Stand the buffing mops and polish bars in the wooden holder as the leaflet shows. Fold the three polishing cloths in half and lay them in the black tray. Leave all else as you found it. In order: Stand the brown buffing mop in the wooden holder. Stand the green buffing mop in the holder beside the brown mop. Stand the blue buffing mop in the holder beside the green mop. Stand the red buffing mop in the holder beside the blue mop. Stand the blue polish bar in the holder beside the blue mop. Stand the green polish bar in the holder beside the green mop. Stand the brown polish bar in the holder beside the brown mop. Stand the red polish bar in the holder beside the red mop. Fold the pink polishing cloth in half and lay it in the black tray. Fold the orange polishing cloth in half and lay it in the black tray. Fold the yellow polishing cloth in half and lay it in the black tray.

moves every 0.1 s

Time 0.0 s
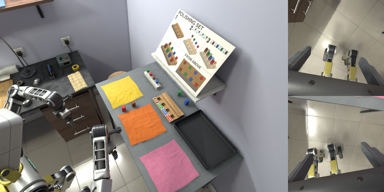C551 R451731341500600500576500434110e458688270 L380738394500600500576500435110e314699417

hold
B502500495
B509500482
B517499465
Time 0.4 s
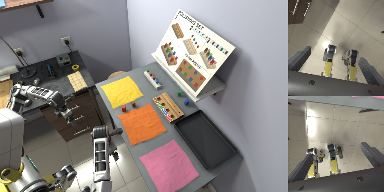C551 R452731340500600500574500433110e458688269 L383738394500600500574500433110e317699419

R501501500 L502501500 B524499450
R501501499 B529499440
B532498435
B532498434
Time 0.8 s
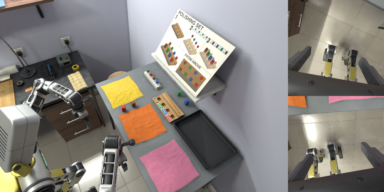C551 R466731328500600500561500421110e459688258 L407738394500600500562500421110e347699429

B529498439
B524499449
B518499464
B509500480
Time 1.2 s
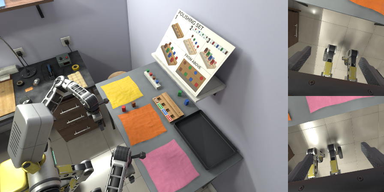C551 R477731316500600500548500412110e459688247 L430738390500600500548500412110e375699435

B505500494
R499499501 L498499501 B509500501
B520500502
B531500500
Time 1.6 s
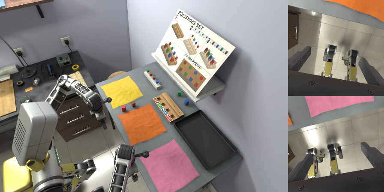C551 R482731318500600500548500412110e463688249 L435738393500600500548500412110e380699437

B541500499
B550500499
B557500500
B562500500
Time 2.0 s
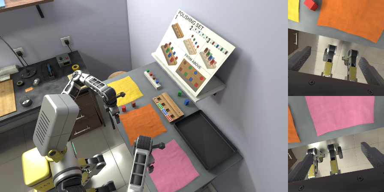C551 R502731329500600500547500412110e481688259 L455738403500600500548500412110e398699447

R500500500 B565500500
B566500499
B566500499
B564500500
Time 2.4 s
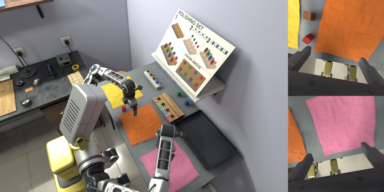C551 R528731343500600500547500412110e506688272 L481738417500600500548500412110e424699461

B560500500
B555500500
B548500500
B539500500
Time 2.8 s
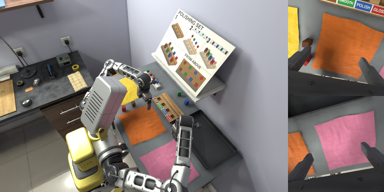C551 R548731354500600500547500412110e528688284 L501738428500600500548500412110e445699472

B529500500
B519500500
B509500500
hold
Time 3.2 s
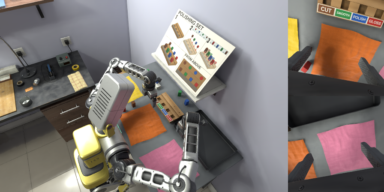C551 R555731357500600500547500412110e536688288 L508738432500600500548500412110e454699477

hold
hold
hold
L501502509502500497493
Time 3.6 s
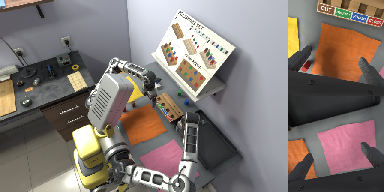C551 R554731357500600500547500412110e536688288 L507738431500600500548500412110e453699476

L502504518503500494482
L502505525504500492500
L502505529506500490488
L503506531506500489500
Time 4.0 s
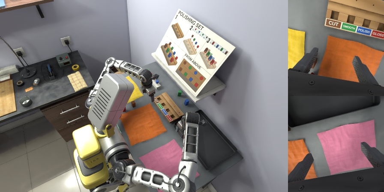C551 R554731357500600500547500412110e536688288 L508740441512599506548500412080e446702481

L503507533506500489488
L503507534507500488500
L504506535507500488488
L504506535507500488500
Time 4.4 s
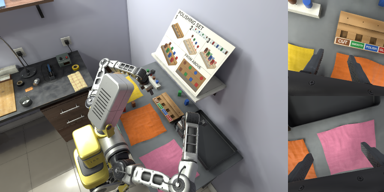C551 R554731357500600500547500412110e536688288 L510743458531594517548500412056e434707485

L503506534507499488489
L502505531506499489500
L502504529505500490493
L502504526505500491500
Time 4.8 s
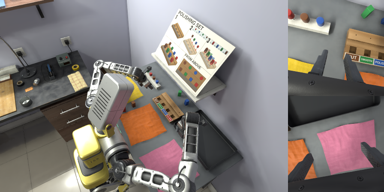C551 R554731357500600500547500412110e536688288 L511745472546585525548500412038e423713487

L502504521504500493500
L501502512503500496500
hold
hold
hold
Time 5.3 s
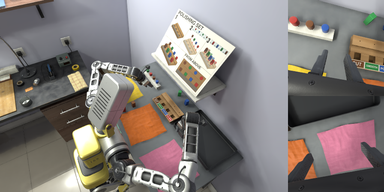C551 R554731357500600500547500412110e536688288 L511746476550582528548500412038e418715487

L501502507
L503504515
L503506520
L503507522
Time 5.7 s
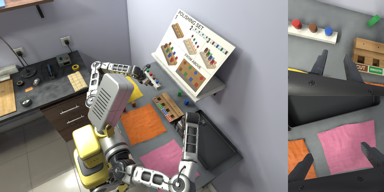C551 R554731357500600500547500412110e536688288 L512747480550582528548500412038e417716487

L503508525e494501500
L504508527e495501500
L504507527e498502500
L504508527e500502500
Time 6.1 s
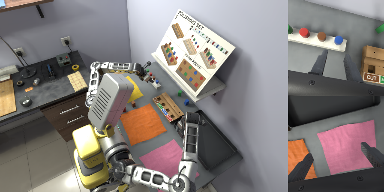C551 R554731357500600500547500412110e536688288 L514751493550582528548500412038e416717487

L504508526
L504507524
L503507520
L502505516
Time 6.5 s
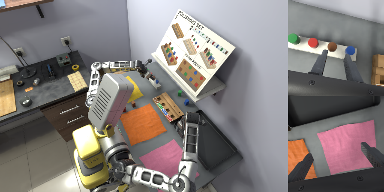C551 R554731357500600500547500412110e536688288 L516754503550582528548500412038e417717487

L501503510
hold
hold
hold
hold
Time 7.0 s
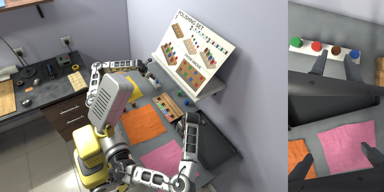C551 R554731357500600500547500412110e536688288 L516755506550582528548500412038e417718487

L503505501
L507510503
L509514505499500499500
L510515505
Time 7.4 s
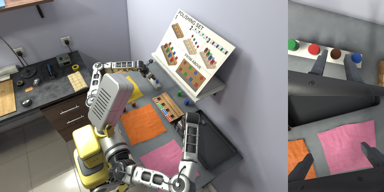C551 R554731357500600500547500412110e536688288 L519760507551582527548499412038e419719487

L509514504
L508512504
L504507503
hold
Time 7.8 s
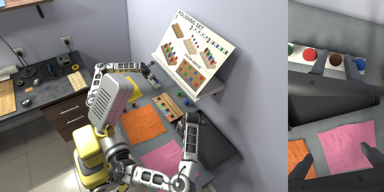C551 R554731357500600500547500412110e536688288 L522764508551582527548499412038e422720487

L500500500
L500500500500500500497
hold
L500500500500500500497
L500500500500500500497
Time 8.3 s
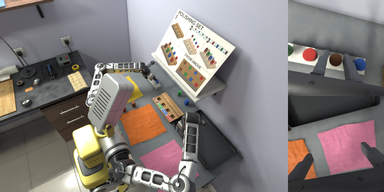C551 R554731357500600500547500412110e536688288 L522764508551582527548499412034e422720487

L500500500500500500497
L500500499500500500497
L500500499500500500497
L500500500500500500497
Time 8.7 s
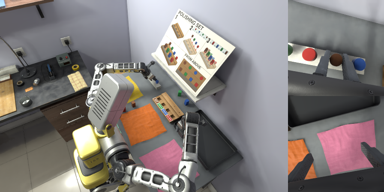C551 R554731357500600500547500412110e536688288 L522764508551582527548499412028e422720487

L500500501500500500497
L500500500500500500497
L500500500500500500497
hold
L500500500500500500497
